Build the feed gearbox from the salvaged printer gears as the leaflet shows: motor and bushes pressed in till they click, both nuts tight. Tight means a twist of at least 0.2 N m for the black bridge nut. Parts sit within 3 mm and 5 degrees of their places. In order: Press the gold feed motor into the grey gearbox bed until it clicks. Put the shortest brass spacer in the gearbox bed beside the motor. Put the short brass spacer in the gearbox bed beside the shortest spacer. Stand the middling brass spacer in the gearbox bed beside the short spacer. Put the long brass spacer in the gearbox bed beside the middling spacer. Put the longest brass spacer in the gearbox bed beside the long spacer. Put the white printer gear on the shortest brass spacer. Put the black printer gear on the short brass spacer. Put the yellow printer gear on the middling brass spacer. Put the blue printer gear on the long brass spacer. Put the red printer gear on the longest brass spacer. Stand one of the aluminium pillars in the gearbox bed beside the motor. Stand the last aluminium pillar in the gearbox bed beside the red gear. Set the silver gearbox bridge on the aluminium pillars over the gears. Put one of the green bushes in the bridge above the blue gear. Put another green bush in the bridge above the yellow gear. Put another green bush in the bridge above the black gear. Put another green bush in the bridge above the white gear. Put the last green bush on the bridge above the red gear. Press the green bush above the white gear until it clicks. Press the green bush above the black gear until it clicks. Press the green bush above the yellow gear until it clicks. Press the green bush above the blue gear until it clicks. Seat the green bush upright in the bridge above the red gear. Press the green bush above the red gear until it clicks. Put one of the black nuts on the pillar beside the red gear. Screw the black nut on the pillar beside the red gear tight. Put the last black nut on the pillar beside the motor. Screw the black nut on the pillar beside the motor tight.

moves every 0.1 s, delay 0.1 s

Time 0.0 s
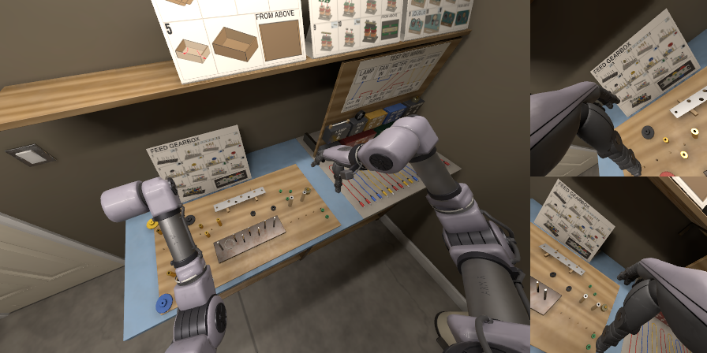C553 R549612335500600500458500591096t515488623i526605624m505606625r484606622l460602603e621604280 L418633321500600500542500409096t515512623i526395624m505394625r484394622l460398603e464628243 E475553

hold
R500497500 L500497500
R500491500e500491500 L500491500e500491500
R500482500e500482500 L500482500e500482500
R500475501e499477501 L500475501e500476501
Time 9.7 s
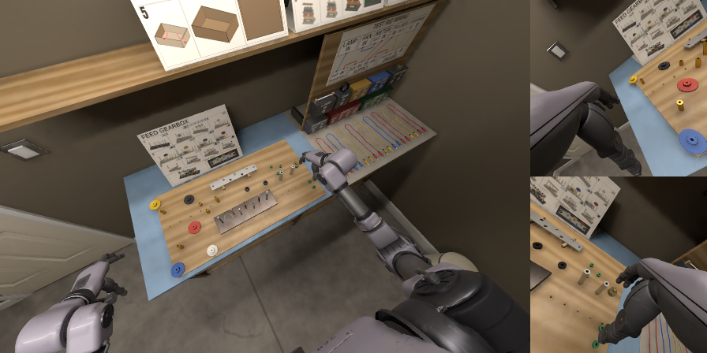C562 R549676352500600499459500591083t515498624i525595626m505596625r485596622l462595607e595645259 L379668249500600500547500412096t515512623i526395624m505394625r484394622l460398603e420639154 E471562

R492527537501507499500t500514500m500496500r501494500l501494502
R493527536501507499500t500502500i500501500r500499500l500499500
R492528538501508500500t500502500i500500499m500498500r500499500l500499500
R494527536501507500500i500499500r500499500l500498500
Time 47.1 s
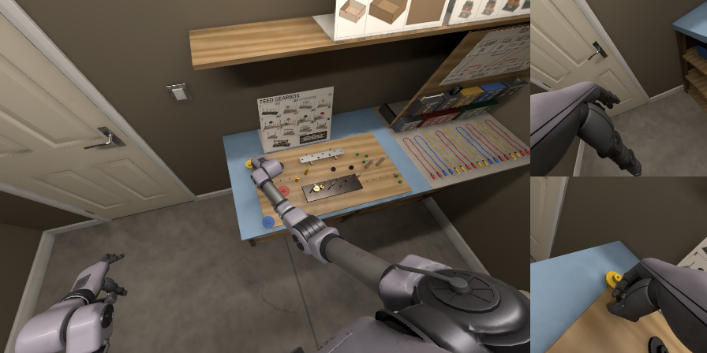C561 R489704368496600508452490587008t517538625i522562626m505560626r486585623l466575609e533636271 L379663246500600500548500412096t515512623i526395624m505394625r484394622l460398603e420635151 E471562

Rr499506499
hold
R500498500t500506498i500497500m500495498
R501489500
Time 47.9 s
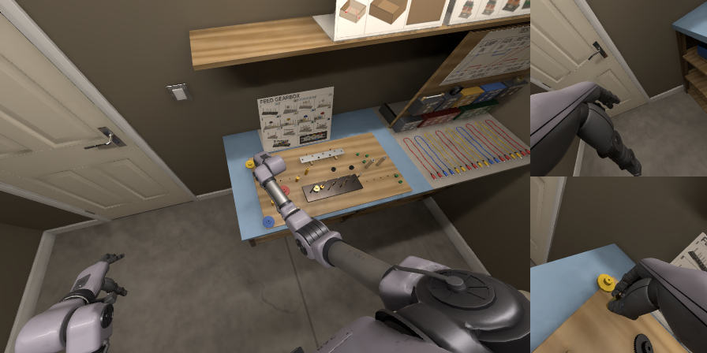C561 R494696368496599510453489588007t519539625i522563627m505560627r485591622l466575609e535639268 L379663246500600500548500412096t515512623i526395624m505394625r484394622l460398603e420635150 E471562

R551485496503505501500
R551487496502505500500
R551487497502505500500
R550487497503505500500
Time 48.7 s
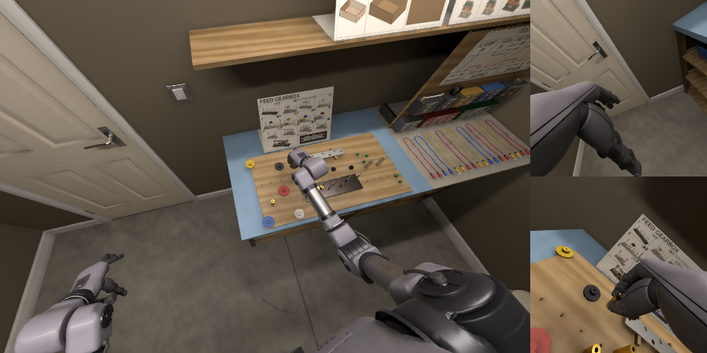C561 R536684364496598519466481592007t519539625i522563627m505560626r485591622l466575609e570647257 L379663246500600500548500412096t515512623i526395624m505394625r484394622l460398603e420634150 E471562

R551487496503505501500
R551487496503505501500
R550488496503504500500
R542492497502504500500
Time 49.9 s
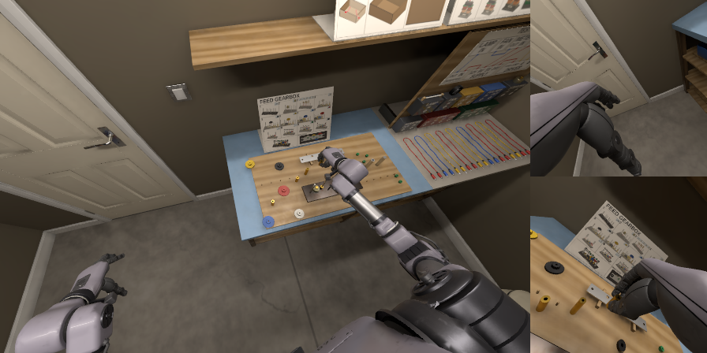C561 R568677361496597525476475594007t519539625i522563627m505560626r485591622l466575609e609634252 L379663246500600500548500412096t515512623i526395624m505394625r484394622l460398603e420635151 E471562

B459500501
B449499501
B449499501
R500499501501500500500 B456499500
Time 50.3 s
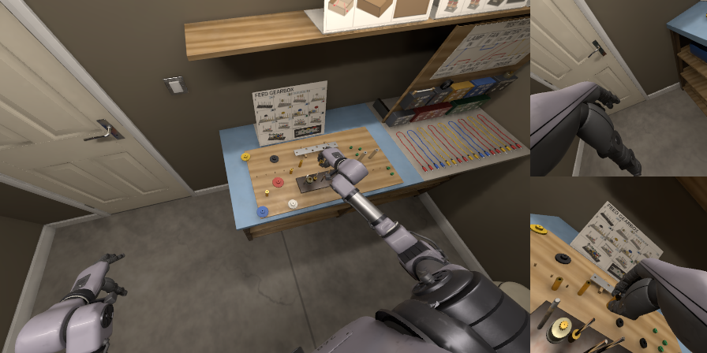C561 R566676360496597525475475594007t519539625i522563627m505560626r485591622l466575609e607634254 L379662243500600500549500413096t515512623i526395624m505394625r484394622l460398603e420634150 E471562

B470500500
hold
hold
R499499502
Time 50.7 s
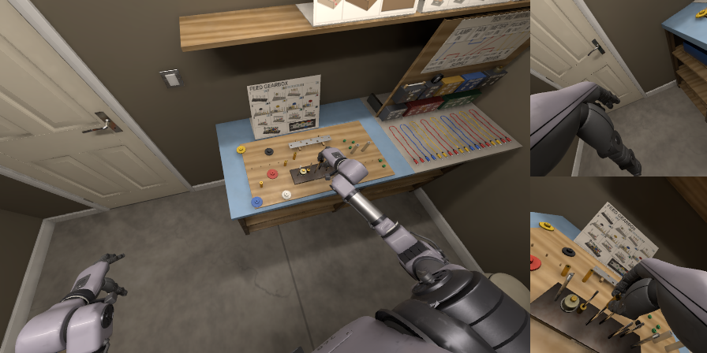C562 R569678368496597526475474593007t519539625i522563627m505560626r485591622l466575609e611636259 L382665250500600500549500413096t515512623i526395624m505394625r484394622l460398603e424636155 E471562

hold
hold
hold
R501502500499500502500
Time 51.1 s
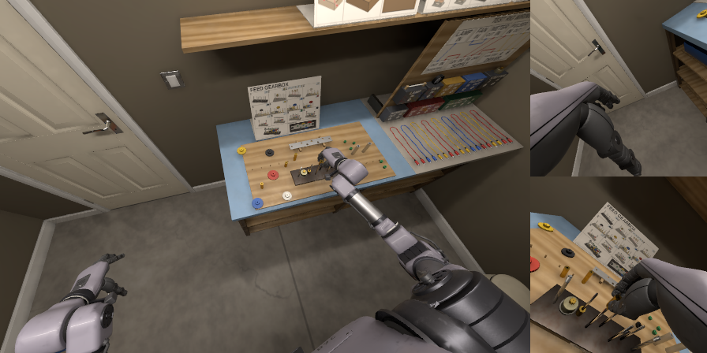C562 R569678368496597526475474593007t519539625i522563627m505560626r485591622l466575609e611636258 L382665250500600500549500413096t515512623i526395624m505394625r484394622l460398603e424636155 E471562

R501505500497500503500
R501506500
R500505501
R500505500
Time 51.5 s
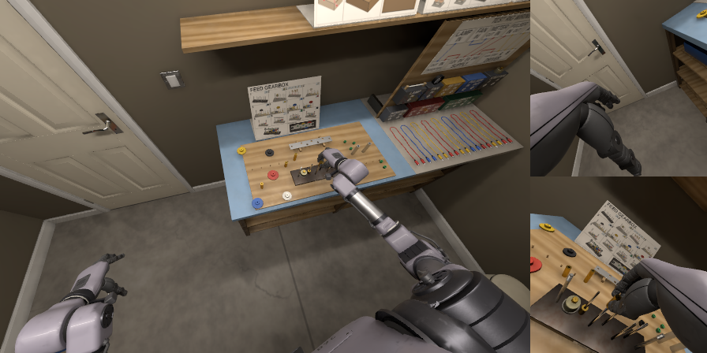C562 R569680368493597523476476594007t519539625i522563627m505560626r485591622l466575609e611636259 L382665250500600500549500413096t515512623i526395624m505394625r484394622l460398603e424636155 E471562

R500504500
hold
R500501500
hold
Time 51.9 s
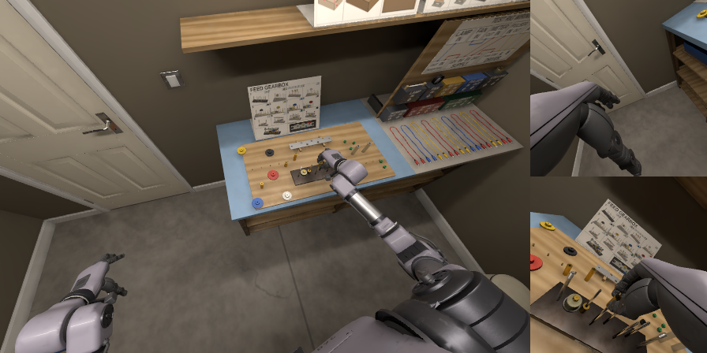C562 R569682368494597523476476594007t519539625i522563627m505560626r485591622l466575609e611636259 L382665250500600500549500413096t515512623i526395624m505394625r484394622l460398603e424636155 E471562

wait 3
R499500500
hold
R499500500
hold
hold
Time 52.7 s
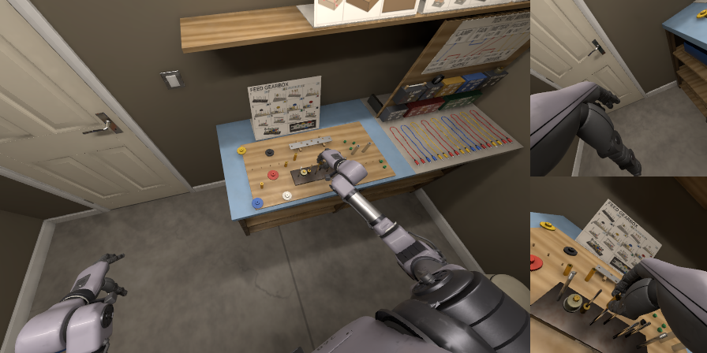C562 R569682368494597523476476594007t519539625i522563627m505560626r485591622l466575609e610637259 L382665250500600500549500413096t515512623i526395624m505394625r484394622l460398603e424636155 E471562

R500509500
R500519500
R499525500
R500524500
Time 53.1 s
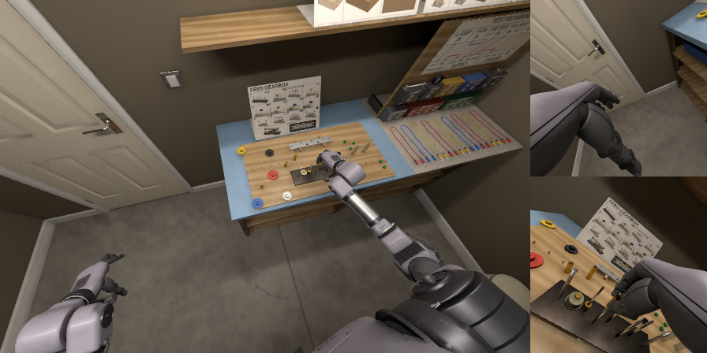C562 R569685368494597523476476594007t519539625i522563627m505560626r485591622l466575609e608638258 L382665250500600500549500413096t515512623i526395624m505394625r484394622l460398603e424636155 E471562

R500524500t499499499r500501500
R499524500t498498500
R499523500t498497500
R500523499t499501499
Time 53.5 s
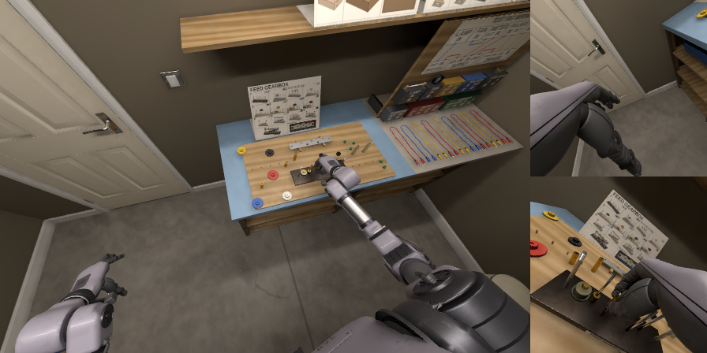C562 R569695368493597523476476594009t518537625i522562627m505559626r485592622l466575609e602642257 L382665250500600500549500413096t515512623i526395624m505394625r484394622l460398603e424636155 E471562

R500517499t500504499
R500509499t501508498
hold
Rr500499500
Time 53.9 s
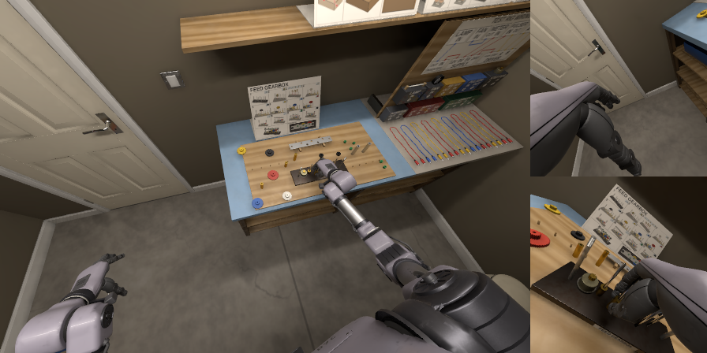C562 R569702368493597523476476594008t517537625i522561627m505559626r485593622l466575609e599643257 L382665250500600500549500413096t515512623i526395624m505394625r484394622l460398603e424636155 E471562

R500501499500500501500t501509498i500498500r500498500
Rt502512497i500497500r500497500
Rt502513496
R500502499t501509497m500497499
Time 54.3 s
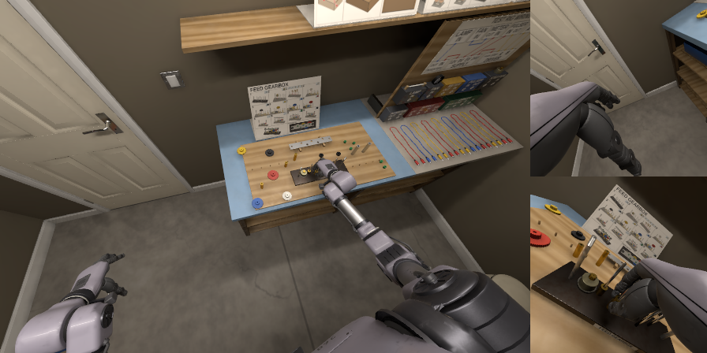C562 R569702368493597523476476594007t518538625i522562627m505559626r485592621l466575609e599643257 L382665250500600500549500413096t515512623i526395624m505394625r484394622l460398603e424636155 E471562

Rt500502499i500499499m500499499r500500501
Rt499499500i500500499m500500499r500501500
Rt499499500i500501500m500501500r500501500l500501500
Rt500499500i500502500r500501500l500502500
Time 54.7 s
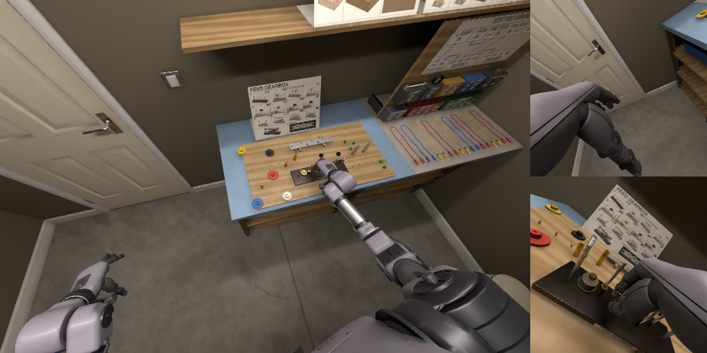C562 R569702368493597523475476594008t518537625i522562627m505560626r485593622l466575609e599643257 L382665250500600500549500413096t515512623i526395624m505394625r484394622l460398603e424636155 E471562

R500500499t500499500m500501500r500501500
R500497499t500497500i500503500m500503500r500503500l499504500
R500488500t500493499i501505499m500506499r499506500l499506500
R501477500t499490500i501506499m500509499r499510500l498507500
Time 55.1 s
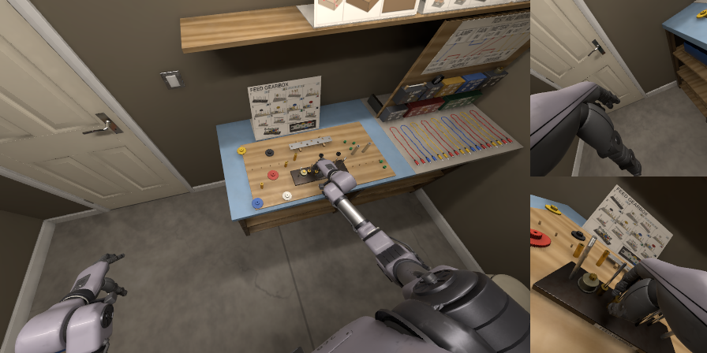C562 R569702368493597523476476594013t517535625i522564627m505562626r485595621l466577609e599643257 L382665250500600500549500413096t515512623i526395624m505394625r484394622l460398603e424636155 E471562

R501463501t498489500i501507499m500511499l498509500
R500455500t498488500i501508500m500510500r499506500l498507500
R494456503499497499500t499490500i501508500m500508500l499506499
R487464505498495499500m500503500l499504499
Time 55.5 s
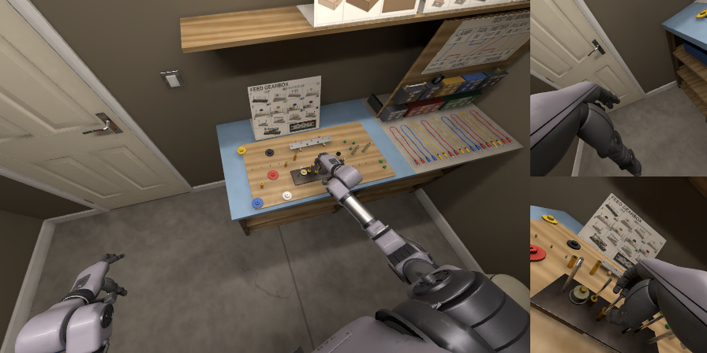C562 R569688368493597524476475594034t516524625i523572626m505574625r484605621l463588609e607639257 L382665250500600500549500413096t515512623i526395624m505394625r484394622l460398603e424636155 E471562

R474479511497490498500t500496500m500501500
R463492515497486497500l500501500
R455498518496483497500l500499500
R456501517496483497500
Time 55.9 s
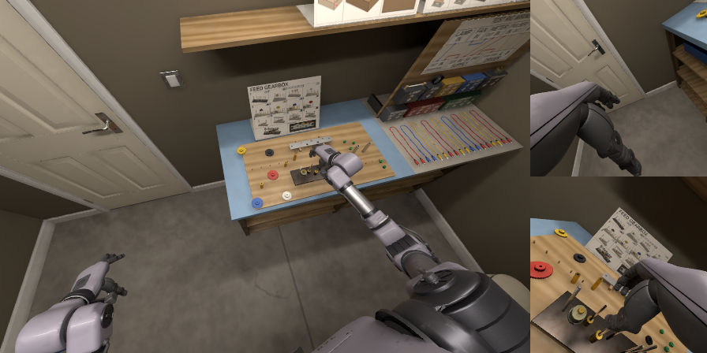C562 R559678371493598519463480591046t515517625i523578626m505577625r484607621l463591608e602639265 L382665250500600500549500413096t515512623i526395624m505394625r484394622l460398603e424636155 E471562

R457504518496484498500l500498501
R458509517496484498500r500499500l500498501
R461518515496485498500
R467526513497487499500r500498500
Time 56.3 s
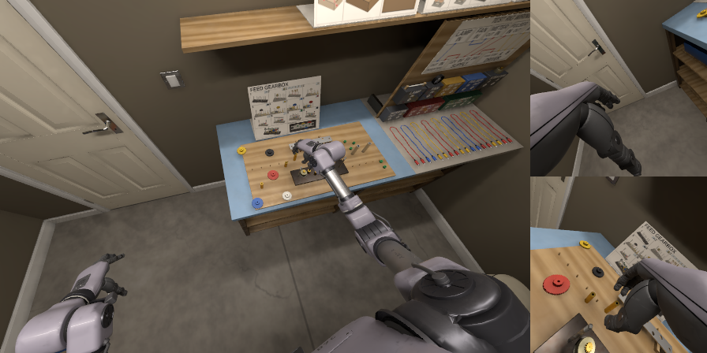C562 R541680378493599512442486580046t515516625i523578626m505577625r484607621l463589609e583641277 L382665250500600500549500413096t515512623i526395624m505394625r484394622l460398603e424636155 E471562

R475528509498491499500r500498500l501497500
R483522506499494499500r500497500l500499500
R492513503r500497500l501497500
R498504501500499500500r500497500
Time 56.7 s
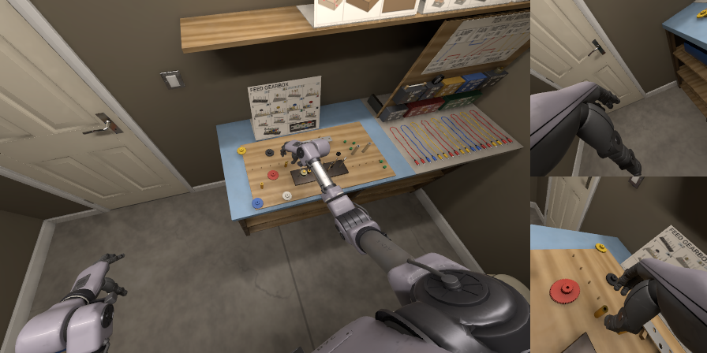C562 R530691382493600507431490572046t515516625i523578626m505577625r484604621l464586610e569639284 L382665250500600500549500413096t515512623i526395624m505394625r484394622l460398603e424636155 E471562

Rr500497500
R500500500r500497500l501498500
R501502500i500497500m500498500l500499500
R501512501t500503500i499493500m500495500r500495500l501496500
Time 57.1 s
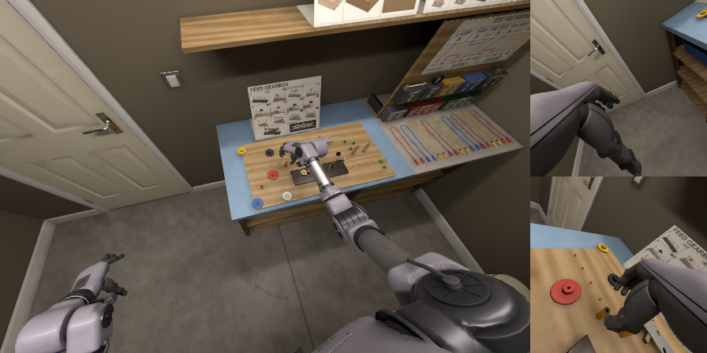C562 R530692383493600507430490571046t515516625i523578626m505577625r484600621l464584610e569639285 L382665250500600500549500413096t515512623i526395624m505394625r484394622l460398603e424636155 E471562

R501522502m500495500r501494500
R500525502i499493500m500495500r501494500l501497500
R500521502t500503500i499493500m500495500r501494500l501497500
R499514502t500503500i499493500m500495500r501494500l501497500
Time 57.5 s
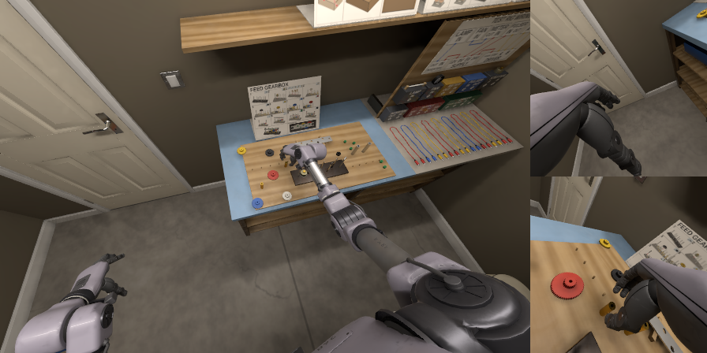C562 R530699383493600506430491571037t515519625i523571626m505572625r485594621l465580610e566638286 L382665250500600500549500413096t515512623i526395624m505394625r484394622l460398603e424636155 E471562

R499509501t499504500i499493500m500495500r501494500l501497500
R500506500t499504500i499493500m500495500r501494500l501497500
Rt500504500i499493500m500495500r501495500l501497500
Rt500505500i499492499m500495500r500495500l501497500
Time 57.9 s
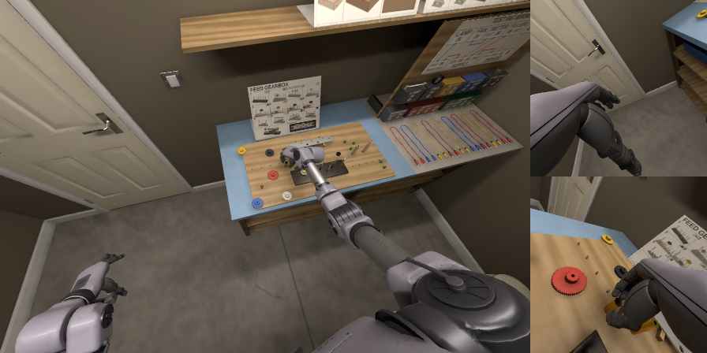C562 R530704384493600507430490571026t515523625i522562626m505566625r486587621l466576610e565637288 L382665250500600500549500413096t515512623i526395624m505394625r484394622l460398603e424636155 E471562

Rt500505500i499492499m500494500r500495500l501496500
Rt500506500i499493500m500494500r500495500
Rt500506500m500494500r500495500l501496500
Rt500505500m500494500r500495500l501496500
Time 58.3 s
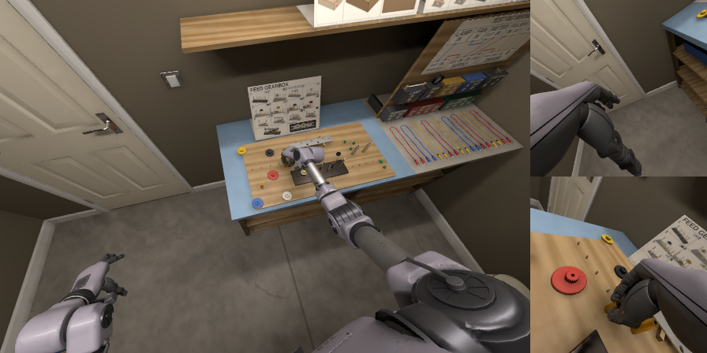C562 R530704384493600507430490571013t515528625i521553626m505559626r486580621l467572610e565637288 L382665250500600500549500413096t515512623i526395624m505394625r484394622l460398603e424636155 E471562

Rt500501499m500497499r500495500l501495500
R500501500t501507498i500494498r501493500l501493500
Rt501514496i499491497m500497498r501491500l502491500
Rt501517495m500497498r501490500l502490500
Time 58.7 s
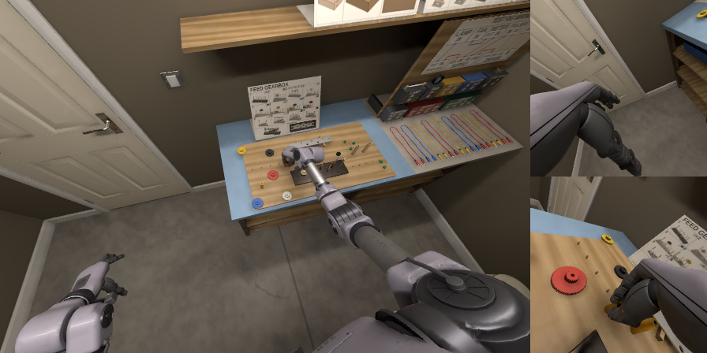C562 R530704384493600507430490571009t515530625i521551626m505556626r487574621l468566610e565637288 L382665250500600500549500413096t515512623i526395624m505394625r484394622l460398603e424636155 E471562

R500498500i499493497m500494497r501489500l502490500
R500488500t501509497i500497498m500496499r501489500l502492499
R501476500500501500500t502509497i500495498r501489500
R508468499500502499500t500497502i500503501m500501502r500500501
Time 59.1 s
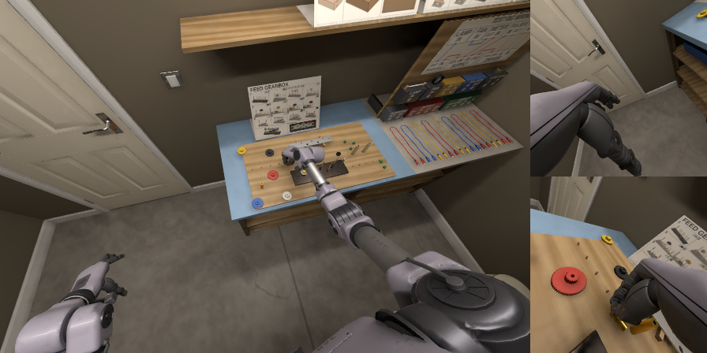C562 R530702384493600507430490571000t515539623i520548625m505551623r488561622l470554610e565637287 L382665250500600500549500413096t515512623i526395624m505394625r484394622l460398603e424636155 E471562

R517466497500504498500t500499502m500499502r500499500
R528469495499507497500t500500502m500499501r500498500
R536473494499509496500t500504500r501494499
R538477493499510496500t500506500r501494500
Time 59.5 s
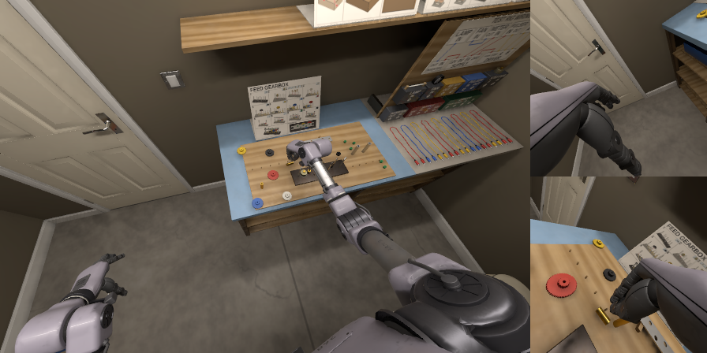C562 R536689383496600507434492575000t515538624i521551626m505551626r488557622l471552609e573639283 L382665250500600500549500413096t515512623i526395624m505394625r484394622l460398603e424636155 E471562

R525486495t501506498i500497498m500498499
Rt502512496i499493497m500497499
Rt501506497i500496498m500498499
R499500501t501503499i500497499m500499500
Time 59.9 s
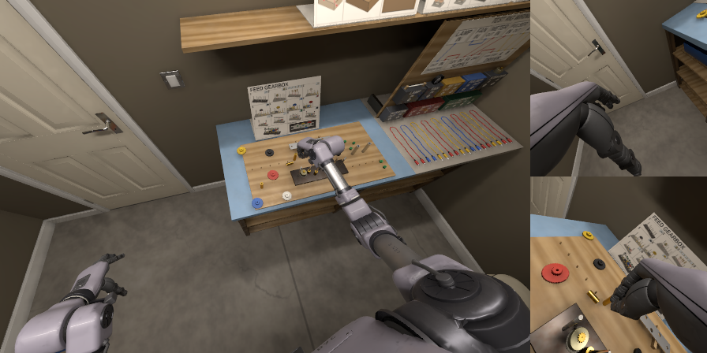C562 R547682380500600507441495581000t515541624i521551625m505550625r489551622l471552609e582639281 L382665250500600500549500413096t515512623i526395624m505394625r484394622l460398603e424636155 E471562

hold
R500498496t501502500i500499500m500501500r500501500l500501501
R502493487499501500500t500494501i501507501m500509501r499509501l498509501
R504487477499502500500t500482501i502517502m500521502r499515500l497517501
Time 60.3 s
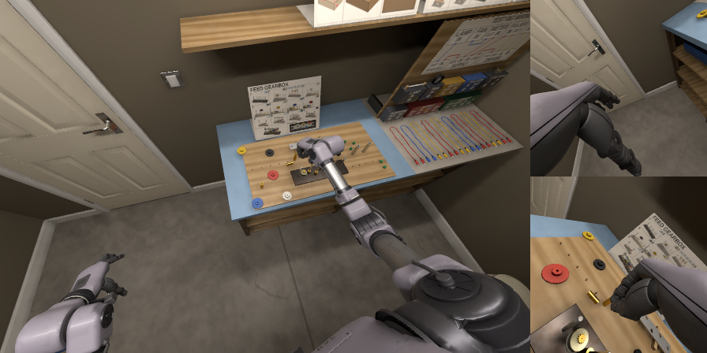C562 R546682380500600507441495581000t515541624i521551625m505550625r489551622l471552609e583640280 L382665250500600500549500413096t515512623i526395624m505394625r484394622l460398603e424636155 E471562

R505482468498503500500t500477500i502523500m500521500r498519500l496519500
R505479461498504501500i502519499m500515499r499512499
R505478460497504501500m500509498r499511500l498509499
R506478459497504500500r499507500l499505499
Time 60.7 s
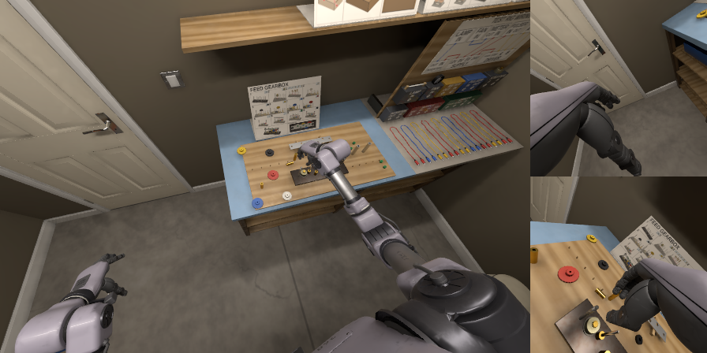C562 R548675368500600505444496583036t515521625i523572626m505571626r487570622l467571610e592641272 L382665250500600500549500413096t515512623i526395624m505394625r484394622l460398603e424636155 E471562

R506478459497504500500m500503500
R505482461497504501500
R504489469497503501500
R503494479
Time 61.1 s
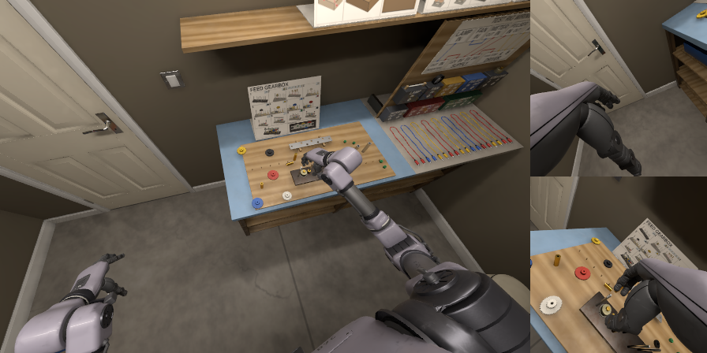C562 R550667351500600502449498586044t515517624i523576625m505576625r487576622l466576609e606638263 L382665250500600500549500413096t515512623i526395624m505394625r484394622l460398603e424636155 E471562

R501498489
hold
hold
hold
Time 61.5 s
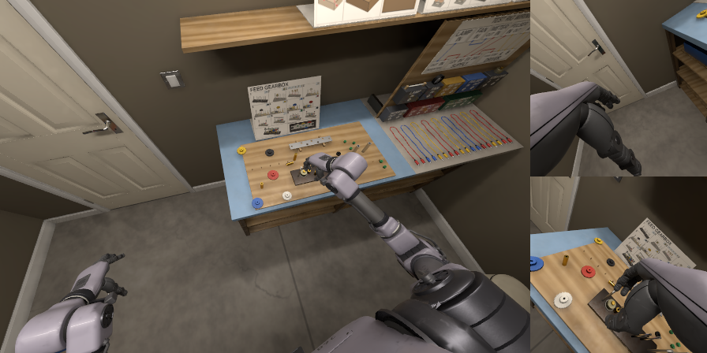C562 R551665345499600500451499587044t515517624i523576625m505576625r487576622l466576609e610636260 L382665250500600500549500413096t515512623i526395624m505394625r484394622l460398603e424636155 E471562

hold
L497503504500496500500t500499500i500501500m500501500r500501500l500501500
L495506509500491501500t500496501i500504501m500505500r500505500l501503502
L493508515500486501500t500493501i499507501m500508500r501508500l501505503
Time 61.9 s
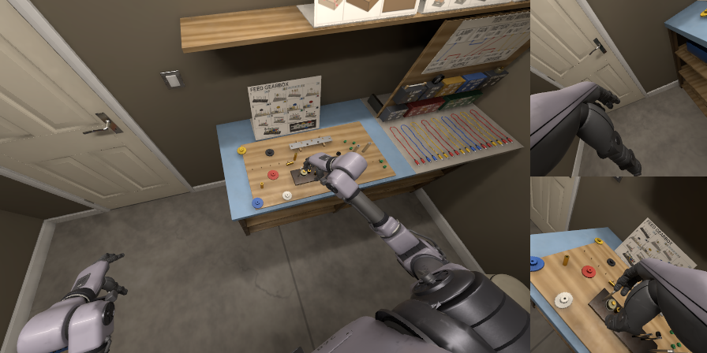C562 R551665345499600500450500587044t515517624i523576625m505576625r487577622l466576609e610636260 L381666251500600500552500415096t515511623i526396625m505394625r484394622l460399604e425637156 E471562

L491509518500483502500t500490501i499509501m500510500r501510500l502507504
R500500500 L490510519500482502500t500489500i499510500m500511500r501510500l502507503
L491511519500483502500t500489500i499510500m500511500r501511500l502507503
L490511518500482502500t500489500i499510500m500511500r501511500l502508502
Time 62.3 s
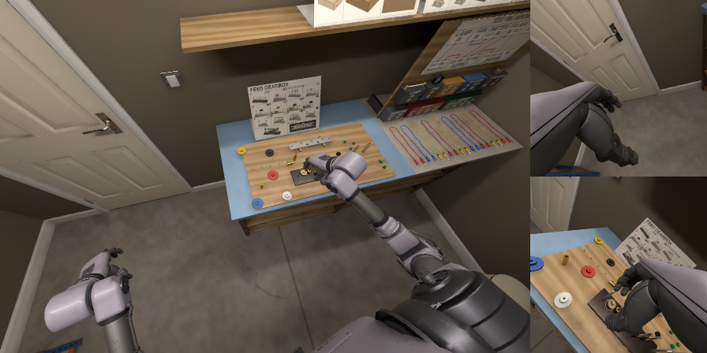C562 R551665346500600500450500587044t515517624i523576625m505576625r487577622l466576609e610636260 L377669258498600500571501429078t515499624i525407626m505407625r485406622l462407607e436646173 E471562

L490511519500482502500t500489500i499511500m500511500r501511500l502509502
L490511519500482503500t500489500i499511500m500511500r501511500l502510501
L490511519501482503500t500495500i500501500m500501500r500505500
L491511519501482502500t501479497i499509499m500505499r500505500l501506500
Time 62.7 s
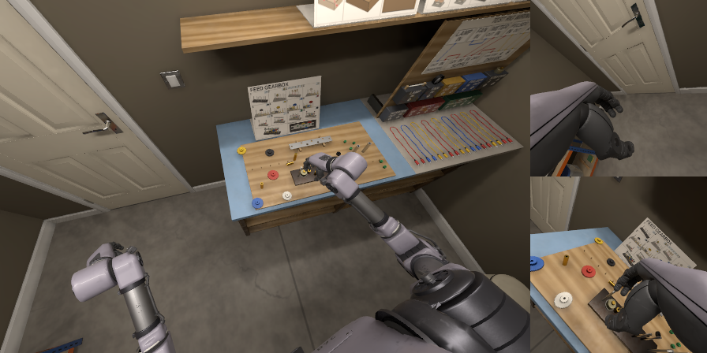C562 R551665346500600500450500587044t515517624i523576625m505576625r487577622l466576609e610636260 L373674266496600500586504450051t515487624i523420626m505420625r486420622l465418610e443649189 E471562

L490511519501482502500t500501500i500502500m500502500r500501500l500500499
L490510519501482502500t499500500i500504500m500505500r500503500l500502500
L490511519501482503500t499506501l500502500
L490510519501482503500
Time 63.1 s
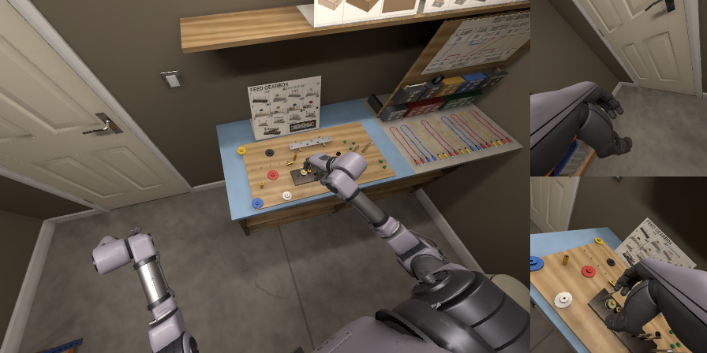C562 R551665346500600500450500587044t515517624i523576625m505576625r487577622l466576609e610636260 L369678273494600500596506474044t515482624i523423626m505423625r487423622l465421609e446648203 E471562

L491511518501483502500
L492508515501486502500
L494506511501490501500
L497503506501494501500
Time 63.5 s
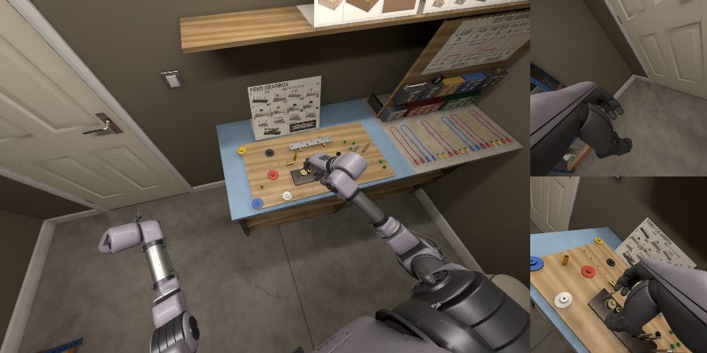C562 R551665346500600500450500587044t515517624i523576625m505576625r487577622l466576609e610636260 L365682280491600500599509496044t515482624i523424626m505424625r487424622l466423609e445644214 E471562

hold
hold
hold
B501496498
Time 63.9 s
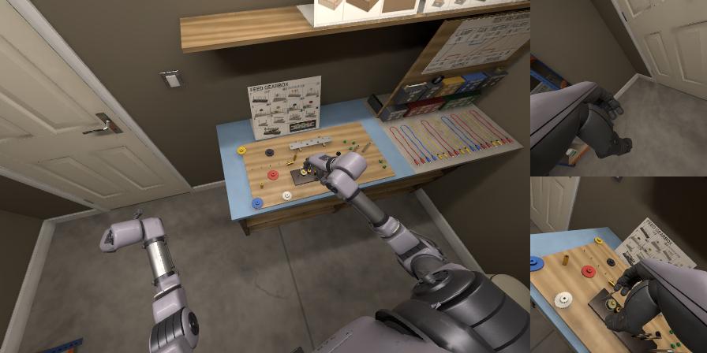C562 R551665346500600500450500587044t515517624i523576625m505576625r487577622l466576609e610636260 L365683281490600500600510499044t515482624i523424626m505424625r487424622l466423609e445643217 E471562

B501489494
B502480488
B503471483
B505463479
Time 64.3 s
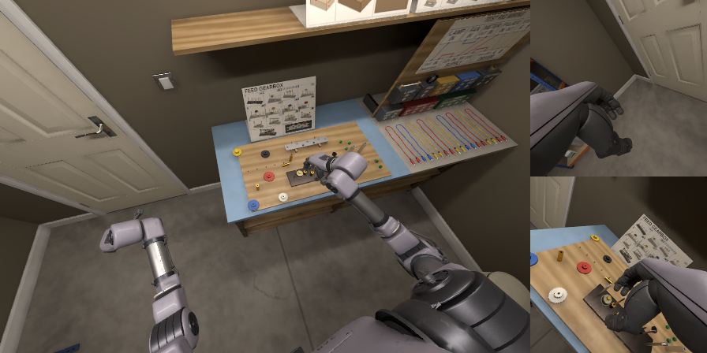C562 R555666343500600500451500587044t515517624i523576625m505576625r487577622l466576609e612637257 L368684279490600500600510499044t515482624i523424626m505424625r487424622l466423609e447644213 E471562

B505456475
B506449472
L501501500 B506444469
B506438465
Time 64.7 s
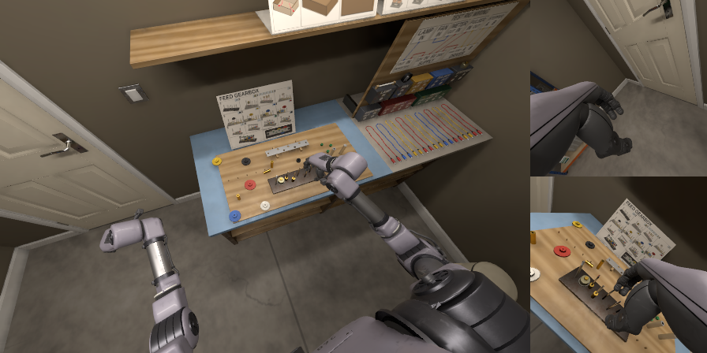C561 R556671347499600500451500587044t515517624i523576625m505576625r487577622l466576609e612642261 L369688284490600500600510498044t515482624i523424626m505424625r487424622l466423609e446649216 E471562

B506434462
B507431461
B507429460
B507426458
